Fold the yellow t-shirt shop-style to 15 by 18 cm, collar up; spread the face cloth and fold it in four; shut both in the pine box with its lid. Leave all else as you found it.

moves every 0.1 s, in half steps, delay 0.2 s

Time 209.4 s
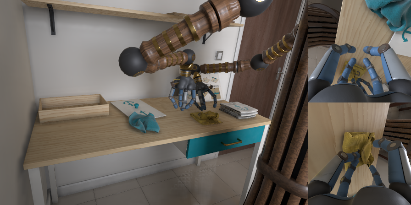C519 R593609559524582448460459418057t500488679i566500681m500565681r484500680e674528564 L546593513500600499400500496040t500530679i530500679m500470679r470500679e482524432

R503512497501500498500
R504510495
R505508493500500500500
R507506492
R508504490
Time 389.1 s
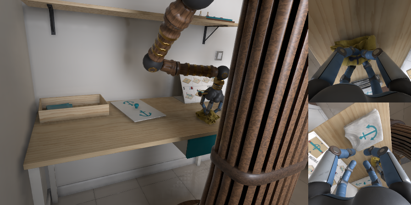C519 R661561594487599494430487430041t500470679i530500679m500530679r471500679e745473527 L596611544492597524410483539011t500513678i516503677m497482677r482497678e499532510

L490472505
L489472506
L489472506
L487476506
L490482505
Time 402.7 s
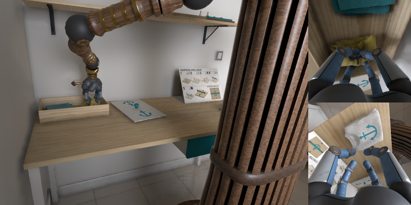C519 R660561594487599494430487430041t500470679i530500679m500530679r471500679e745473527 L403610554490597523405483527011t500513678i516503677m497482677r483497678e429499445

L490504494
L488502493
L488502493
L490502492
L490504492
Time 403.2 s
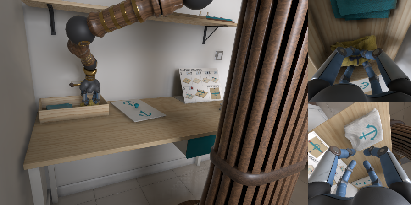C519 R660561594487599494430487430041t500470679i530500679m500530679r471500679e745473527 L400612553490597523405483527011t500513678i516503677m497482677r483497678e430500445

L490504494e500498511
L491504494
L493504495
L495504496
L497500497
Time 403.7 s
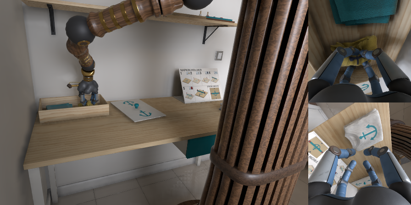C519 R660561594487599494430487430041t500470679i530500679m500530679r471500679e745473527 L398614552490597523405484527011t500513678i516503677m497482677r483497678e430500445

L497500497
hold
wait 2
L503500499
L504500500
L506500500499498502500
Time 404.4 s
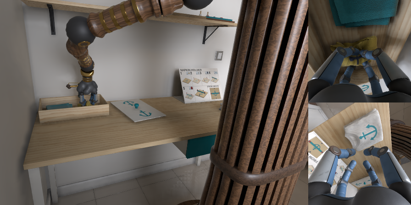C519 R660561594487599494430487430041t500470679i530500679m500530679r471500679e745473527 L397614552490597523405483527011t500513678i516503677m497482677r483497678e430500445

L508502501
L510502502
L510504502
L508504501
L506506500
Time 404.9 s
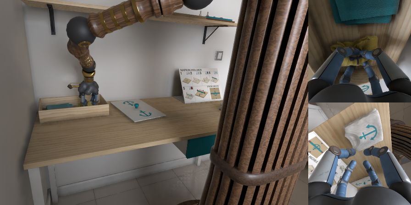C519 R660561594487599494430487430041t500470679i530500679m500530679r471500679e745473527 L399615552489597522405483526011t500513678i516503677m497482677r483497678e430500445

L504504500
L504504500
hold
hold
hold
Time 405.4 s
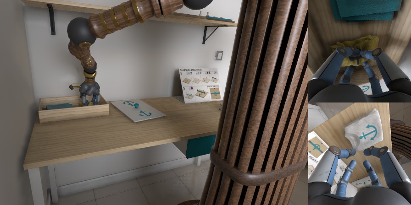C519 R660561594487599494430487430041t500470679i530500679m500530679r471500679e745473527 L400616553489597522405483526011t500513678i516503677m497482677r483497678e431501446

hold
hold
L501502498
hold
L501504498
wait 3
L499504497
hold
hold
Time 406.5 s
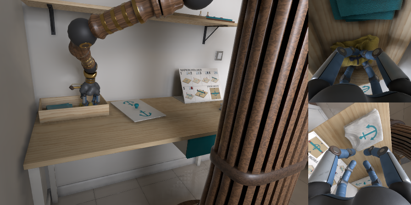C519 R660561594487599494430487430041t500470679i530500679m500530679r471500679e745473527 L400617553489597522405483526011t500513678i516503677m497482677r483497678e431502446

hold
L501504498
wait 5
Lm503535475
Lt500484488i477497483m503525482r525503482
Lt500509497i503497496m503499495r498503495
Lt500525501i527497502m503475501r475503501
L499502497t500530501i532496503m503469502r470502502
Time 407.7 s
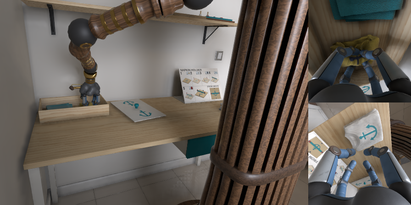C519 R660561594487599494430487430041t500470679i530500679m500530679r471500679e745473527 L400617553489597522405483526012t500514678i516504676m497482677r483497677e431502446

Lt500530502i532496504m502469503r469501503
Lt500514501i526497503m501477502r486501502
Lt500503501i521497503m501483502r496500501
Lt500500501i514497502m501489501
Lt500493497i492499499m501510498r511500496
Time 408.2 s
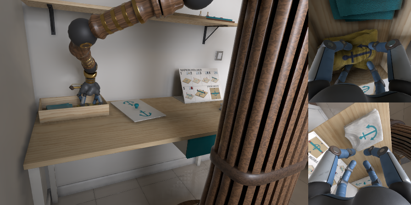C519 R661561593487599494430487430041t500470679i530500679m500530679r471500679e745473527 L400617553488597522405483526081t500550679i547501677m500449678r450500679e431502447

Lt500486495i478499495m500524494r521500492
L500506496t500483493i472500492m500530491r525500490
Lt500488496i481500494m500520494r516500494
L498498499t500496500i494500500m500506500r504500501
L498496499504500501500t500502503i504499504m501496504r495500505
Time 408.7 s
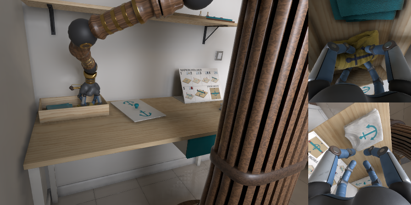C519 R660561594487599494430487430041t500470679i530500679m500530679r471500679e745474527 L400618553489597522405483526044t500534673i528500672m500470672r472500671e431502447

L497496501t500504504i507499505m501494505r492500505
L499498502504500501500i506499504m501495504r494500504
L499498502t500502502i505500503m500496503r495500503
L497498501504500501500t500505502i511500504m500492503r492500503
L497500501t500510502i518500504m500485503r487500502
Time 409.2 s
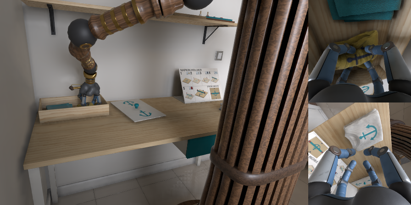C519 R660561593487599494430487430041t500470679i530500679m500530679r471500679e745473527 L400617554488596524405481526048t500535677i530500675m500467676r467500676e431502446

L498502499504500501500t500511501i521500503m500482502r487500501
L498502499i521500503m500483502
L498504499501500503500i518500502m500487501
L499504502503500503500i515499502m500490501
hold
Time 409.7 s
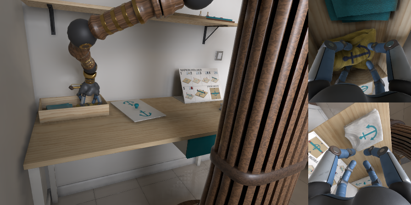C519 R661561593487599494430487430041t500470679i530500679m500530679r471500679e745473527 L399616554486596526405480526076t500547679i546501678m500451679r453500679e431502445

L498506499504500501500i510499502m500495501
L496506499i508499502m501497501
L496506499504502501500i507500503m500499501
L497506501506502502500i506500503m500500501
L497504501506500502500i505500503m500501501
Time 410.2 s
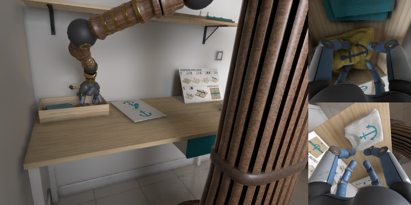C519 R661561594487599494430487430041t500470679i530500679m500530679r471500679e745473527 L398616555485595528406478525081t500548679i551500678m500447679r452500679e431502444

L496506500i504501503m500502501
L496506500506500500500i503501502m500503501
L497506501i502501502m500504501
L497506501506500502500i502501502
L497504501i502501502m500503500
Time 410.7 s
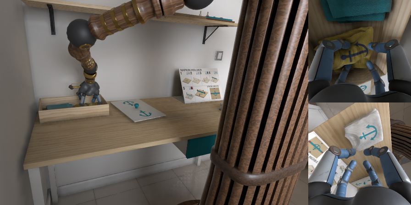C519 R660561594487599494430487430041t500470679i530500679m500530679r471500679e745473527 L398615556484594530406476525079t500548679i551500679m500449680r452500679e431503443

Li501500501
L498506499m501502499
hold
Li501500500
hold
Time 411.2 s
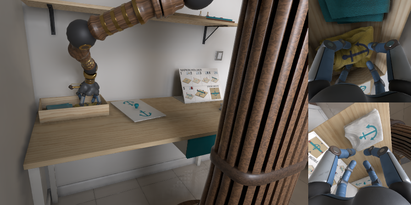C519 R660561594487599494430487430041t500470679i530500679m500530679r471500679e745473527 L397615556483593531406475524074t500548679i549500680m500453679r452500679e431503443

Lm500499499
hold
Li501499501m500499500
hold
Lt500503500i504499501m500496500r497500500
L502504501t500508500i511499501m500489500r492500500
L501504503t500513500i519498500m500482500r487500500
L499504502t500516500i527498500m500475500r484500500
L498504499t500517500i533499499m500471499r482500500
Lt500517500i538499498m501468498r481500500
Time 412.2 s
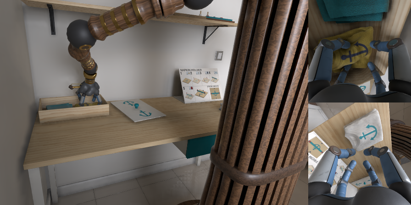C519 R660561594487599494430487430041t500470679i530500679m500530679r471500679e745473527 L397615557483593532406475524096t500558679i555500678m500442678r443500679e431503443

L499508497t500512500i534498497m501472498
L499508497i529498497m501479498
L499508497
L498508499i516499499m500492500
Li512499500m499495500
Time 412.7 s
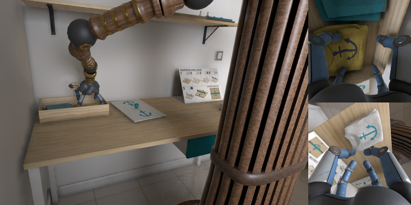C519 R661561594487599494430487430041t500470679i530500679m500530679r471500679e745473527 L397614558483594531406475525147t500578679i586500676m501412677r422500679e431503444

L499508497i510500500m499498501
L498508499i507500501m498500501
L498506499i505501501m498502501
L498506499i503501501m497503501
L496506500i501502501m497504501
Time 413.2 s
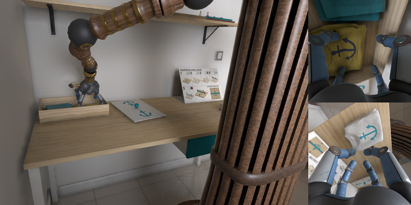C519 R661561594487599494430487430041t500470679i530500679m500530679r471500679e745473527 L396614559483594530406475525146t500578679i589498677m502412678r422500679e431502445

Li499502501m497504501
L497506501i498503501m498504501
L499504502i496503501m499504500
L499504502i495503501m499503500
L497504503504502501500i494502501m499502500
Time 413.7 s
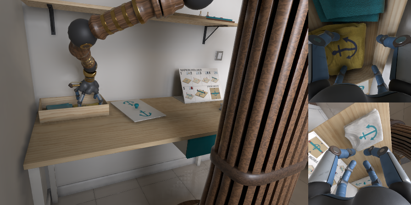C519 R660561594487599494430487430041t500470679i530500679m500530679r471500679e745473527 L396613559483594530406475524140t500578679i587499678m499419679r422500679e431502446

Li494501501
L499502502i495500501m500501500
L500502500504500500500i495499501
L500504500m501501500
hold
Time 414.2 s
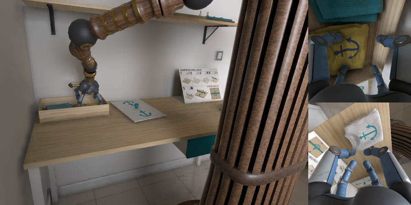C519 R660561594487599494430487430041t500470679i530500679m500530679r471500679e745473527 L395614560482594531407474525137t500579679i580502679m499421679r422500679e431502446

Li497498500
L500506500
Lm501500500
Li499497500
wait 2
Li500497500m501500500
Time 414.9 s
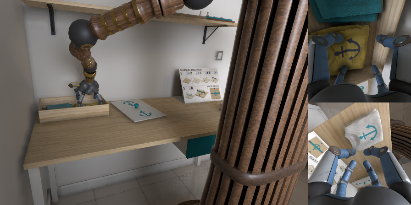C519 R660561594487599494430487430041t500470679i530500679m500530679r471500679e745473527 L395614560482593531407474525137t500579679i578501679m499421679r422500679e431503447

Lm502500500
L501500498i500496500
L501496498
L500488496
L500476494i501498500
L501466492m499500500
L502460490i501501500
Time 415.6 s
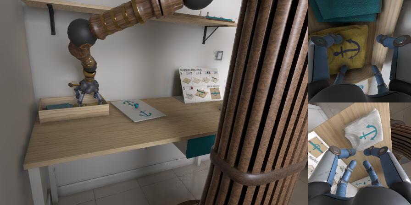C519 R660561594487599494430487430041t500470679i530500679m500530679r471500679e745473527 L395612560482593532407474525137t500579679i578498679m501421679r422500679e431502446

L504458489498500499500i501502500
L504458489494500498500
L509458488490500494500
L513460488486500492500i500501500e490460520
L516460487483502493500e492460527
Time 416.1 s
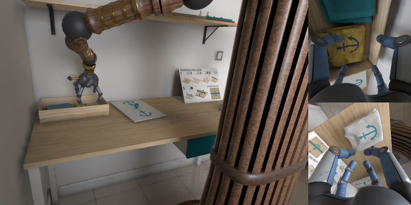C519 R660561593487599494430487430041t500470679i530500679m500530679r471500679e745473527 L396601557483594529406475525137t500579679i579499679m500421679r422500679e428496441

L520462486483502493500
L523464490484500492500
L523468492483500493500
L527472496483500493500
L532474500486500492500
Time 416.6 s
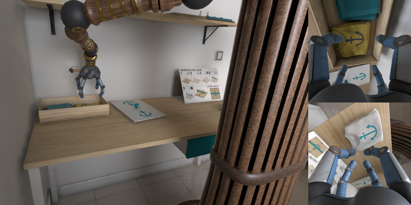C519 R660561594487599494430487430041t500470679i530500679m500530679r471500679e745473527 L401591554490598515405486528137t500579679i579500679m500421679r422500679e426487445

L532478502490500494500
L527486502491500496500
L520492499493500497500
L511494498494500498500
L504496500
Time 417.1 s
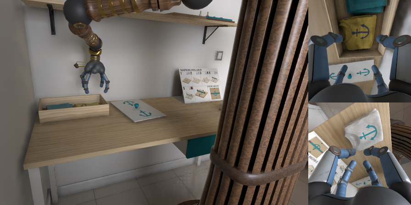C519 R660561594487599494430487430041t500470679i530500679m500530679r471500679e745473527 L409586554495600504405493530137t500579679i579500679m500421679r422500679e426483451

hold
L501498498
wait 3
L493502495501500498500t500495500i495500500m500505500r505500500
L484504496501500496500t500490500i489500500m500511500r511500500e502502507
L472510495502498494500t500489500i488500500m500512500r512500500
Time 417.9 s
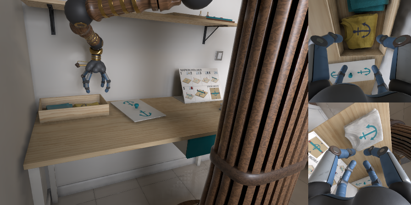C519 R660561594487599494430487430041t500470679i530500679m500530679r471500679e745473527 L410585554495600503405495530137t500579679i579500679m500421679r422500679e426482453

L459514495504498491500t500498500i496500500m500504500r504500500
L454522493503498488500t500488499i483500498m500517498r517500498
L452528492503498488500t500496500i497500500m500503500r503500500
L455530493504498489500t500490498i486500498m500514498r514500498
L461532495504498489500t500502500i504500501m500496501r495500501
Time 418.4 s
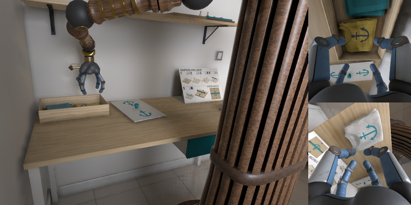C519 R660561594487599494430487430041t500470679i530500679m500530679r471500679e745473527 L402589553503600504404502528113t500567679i566500679m500434679r434500678e427486454

L468536494503498488500
L475538492503498488500i507500501m500493501r493500501
L485540494504498491500
L490540494e517520533
L493540495
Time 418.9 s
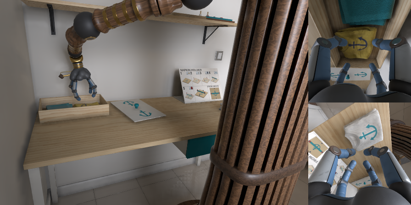C519 R660561594487599494430487430041t500470679i530500679m500530679r471500679e745473527 L392599552516598507405513527107t500564678i563500679m500437679r436500679e432495461

L495536496
L500528496500500500500
L499516497
hold
hold
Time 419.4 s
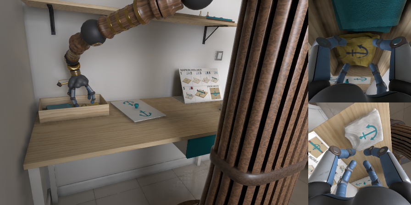C519 R660561594487599494430487430041t500470679i530500679m500530679r471500679e745473527 L390610551518598508405515527109t500564678i564500679m500436679r435500679e436501468

L501498496
hold
hold
hold
L503498499
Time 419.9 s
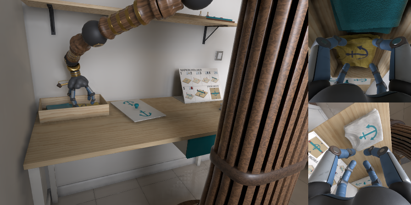C519 R660561594487599494430487430041t500470679i530500679m500530679r471500679e745473527 L390611551518598508405515527109t500564678i564500679m500436679r435500679e436501468

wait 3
L503500499
L503502499
L501506496
L501510496
L501512496502500501500
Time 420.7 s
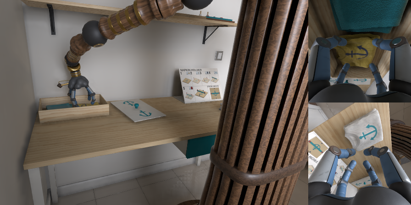C519 R660561594487599494430487430041t500470679i530500679m500530679r471500679e745473527 L390611552518598508405515527109t500564678i564500679m500436679r435500679e437502469

L501512496
L501510496
L501510498
L501508498
L501504498
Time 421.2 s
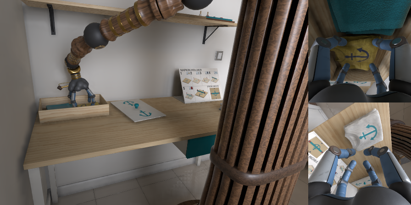C519 R660561594487599494430487430041t500470679i530500679m500530679r471500679e745473527 L390614551517598509405515527109t500564678i565500679m500436679r435500679e438504469

hold
hold
Lt500501501
hold
hold
hold
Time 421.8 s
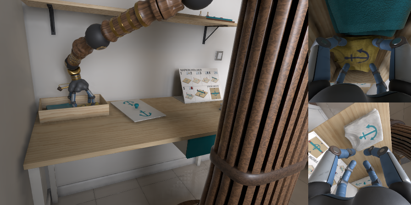C519 R660561594487599494430487430041t500470679i530500679m500530679r471500679e745473527 L390616551517598509405514527109t500565679i565500679m500436679r435500679e439504471

L503500497
Lt500501500
L504500500
L506500500
L508500501500502500500
L508500501
L510500502t500500499
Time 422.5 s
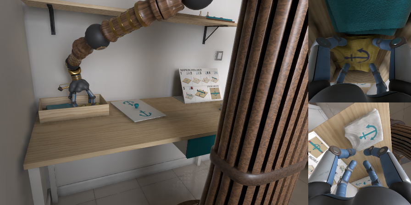C519 R660561594487599494430487430041t500470679i530500679m500530679r471500679e745473527 L391616552517598509405514527110t500565679i565500679m500436679r435500679e439505470

L511500500
L511500500
L510500502500502500500
L510500502
L510500502t500500501
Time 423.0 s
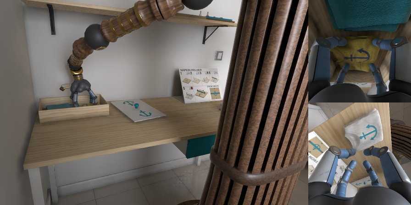C519 R660561594487599494430487430041t500470679i530500679m500530679r471500679e745473527 L393616553517598508405514528110t500565678i565500679m500436679r435500679e438505470

L510500502
L510500502501502498500t500499501
L508500501
L509502499
L507502498
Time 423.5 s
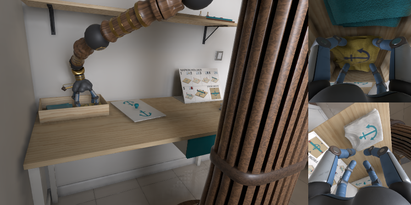C519 R660561594487599494430487430041t500470679i530500679m500530679r471500679e745473527 L395616554517598508405514529109t500565679i565500679m500436679r435500679e438505469

Li501499500
hold
hold
hold
L503500497
hold
Lt500501499
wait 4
Lt500500501
Li500500501
hold
hold
Li499500500
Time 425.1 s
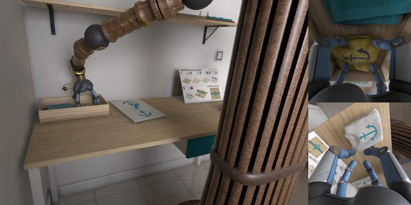C519 R660561594487599494430487430041t500470679i530500679m500530679r471500679e745473527 L396616554517598508405514529109t500565679i565500680m500436679r435500679e438505469

hold
hold
Li500500499
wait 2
L501498496
L501494496
L501484498
L501474498
L500464496
L501458496
L501454496499500502500
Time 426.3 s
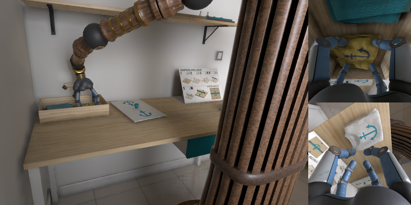C519 R660561594487599494430487430041t500470679i530500679m500530679r471500679e745473527 L397614555517598508405514529110t500565679i565500679m500436679r435500679e437504467

L503454497499502504500
L510454497499502504500e485470488
L517456496498500506500e482468485
L523456496497500507500e485472483
L526458493497502507500e488474482
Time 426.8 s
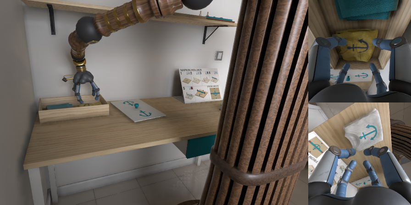C519 R660561594487599494430487430041t500470679i530500679m500530679r471500679e745473527 L397602554514599507405512530110t500565679i565500679m500436679r435500679e432497461

L528462494497502507500e489470485
L530466495497500507500e490476492
L531466497497500507500
L533470498497500507500
L530476499499500508500
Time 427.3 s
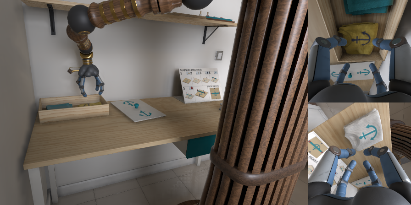C519 R660561593487599494430487430041t500470679i530500679m500530679r471500679e745473527 L404591553506600505405504530110t500565679i565500679m500436679r435500679e428489454

L528482500500500506500
L522488500
L513492499
L505496498500500500500
hold
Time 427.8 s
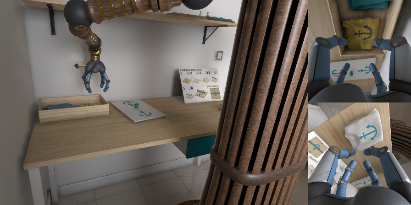C519 R660561594487599494430487430041t500470679i530500679m500530679r471500679e745473527 L412585554499600503405498530110t500565679i565500679m500436679r435500679e426485451

L501498498
hold
Lt500498500i499500500m500502500r502500500
L504498500t500493500i493500500m500507500r507500500
L513498501t500488500i488500500m500512500r512500500
L525500503t500488500i488500500m500512500r512500500
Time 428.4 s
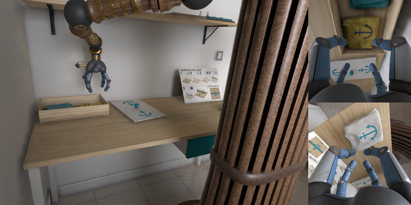C519 R660561594487599494430487430041t500470679i530500679m500530679r471500679e745473527 L412585554499600503405498530108t500564679i564500679m500436679r436500679e426484451

L536500508498500499500t500487500i488500500m500512500r512500500e503496519
L549500511t500487500i489500500m500512500r512500500e504496523
L561500513t500487500i489500500m500512500r512500500e505498526
L572502513t500494500i489500500m500506500r510500500e507504526
L578504515498500499500t500496500i495500500m500505500r505500500
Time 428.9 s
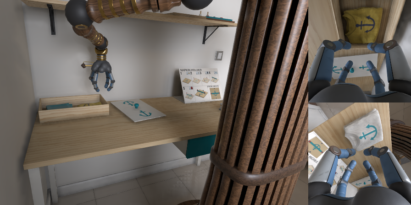C519 R660561594487599494430487430041t500470679i530500679m500530679r471500679e745473527 L422585556500600503405499530070t500544679i547500679m500454679r454500679e426484454

L580506516t500499500i499500500m500501500r501500500
L577506517t500495498i497500498m500506498r504500498
L573508518t500499500i498500500m500502500r501500500
L571512515498500499500e515512538
L570512514t500502501e516508541
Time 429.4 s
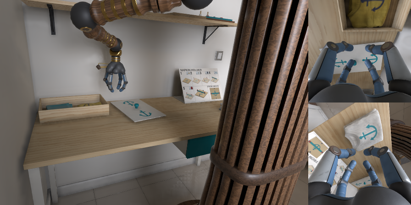C519 R660561594487599494430487430041t500470679i530500679m500530679r471500679e745473527 L443587562500600501405499530054t500536678i539500678m500462678r462500678e429486460

L568512514e517510539
L564514512
L562518511498502499500
L562524511
L564534512
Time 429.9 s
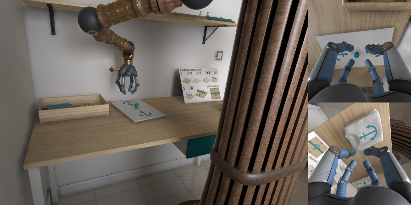C519 R660561594487599494430487430041t500470679i530500679m500530679r471500679e745473527 L462591566500600500405499530056t500538679i538500679m500462679r462500679e432489469

L557546509e527530536
L546556507e526530532
L528560505
L507556498
L501548498
